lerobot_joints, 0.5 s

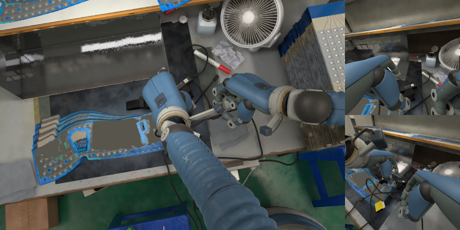R joints 100 0 81 75 81 51 -105, 696 295 105, -20 35 -92, 96 28 -10, 0, tips 27 62 177, 34 86 180, 11 73 101, -19 70 90. L joints 139 10 -13 102 -51 13 74, 801 416 89, 22 -32 -92, -88 -47 -4, 53, tips 26 -20 198, 27 -129 200, 11 -70 119, -18 -65 106. Torso joints 97. Camera 495 495 1066, 23 -4 -97, -18 -98 0
{"right_j1.pos": 99.6, "right_j2.pos": -0.3, "right_j3.pos": 80.8, "right_j4.pos": 74.6, "right_j5.pos": 80.8, "right_j6.pos": 50.8, "right_j7.pos": -105.4, "right_grip.pos": 0, "right_thumb_x.pos": 27.0, "right_thumb_y.pos": 62.0, "right_thumb_z.pos": 176.9, "right_index_x.pos": 33.5, "right_index_y.pos": 86.3, "right_index_z.pos": 179.9, "right_middle_x.pos": 11.1, "right_middle_y.pos": 72.7, "right_middle_z.pos": 100.9, "right_ring_x.pos": -19.2, "right_ring_y.pos": 69.7, "right_ring_z.pos": 89.6, "left_j1.pos": 139.0, "left_j2.pos": 10.4, "left_j3.pos": -12.5, "left_j4.pos": 101.6, "left_j5.pos": -51.3, "left_j6.pos": 13.1, "left_j7.pos": 74.3, "left_grip.pos": 35, "left_thumb_x.pos": 26.5, "left_thumb_y.pos": -20.4, "left_thumb_z.pos": 198.5, "left_index_x.pos": 26.7, "left_index_y.pos": -128.8, "left_index_z.pos": 199.9, "left_middle_x.pos": 10.8, "left_middle_y.pos": -69.8, "left_middle_z.pos": 119.4, "left_ring_x.pos": -18.4, "left_ring_y.pos": -64.7, "left_ring_z.pos": 106.0, "t1.pos": 96.6}

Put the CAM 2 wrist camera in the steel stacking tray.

{"right_j1.pos": 99.6, "right_j2.pos": -0.3, "right_j3.pos": 80.8, "right_j4.pos": 74.6, "right_j5.pos": 80.9, "right_j6.pos": 50.8, "right_j7.pos": -105.5, "right_grip.pos": 0, "right_thumb_x.pos": 30.9, "right_thumb_y.pos": 73.4, "right_thumb_z.pos": 171.8, "right_index_x.pos": 35.7, "right_index_y.pos": 75.3, "right_index_z.pos": 173.7, "right_middle_x.pos": 11.1, "right_middle_y.pos": 72.7, "right_middle_z.pos": 101.0, "right_ring_x.pos": -19.2, "right_ring_y.pos": 68.7, "right_ring_z.pos": 89.6, "left_j1.pos": 134.3, "left_j2.pos": 6.6, "left_j3.pos": -14.0, "left_j4.pos": 100.2, "left_j5.pos": -46.1, "left_j6.pos": 17.0, "left_j7.pos": 74.0, "left_grip.pos": 29, "left_thumb_x.pos": 26.5, "left_thumb_y.pos": -24.9, "left_thumb_z.pos": 198.4, "left_index_x.pos": 26.8, "left_index_y.pos": -124.4, "left_index_z.pos": 199.8, "left_middle_x.pos": 10.8, "left_middle_y.pos": -69.8, "left_middle_z.pos": 119.3, "left_ring_x.pos": -18.4, "left_ring_y.pos": -64.5, "left_ring_z.pos": 105.8, "t1.pos": 96.6}
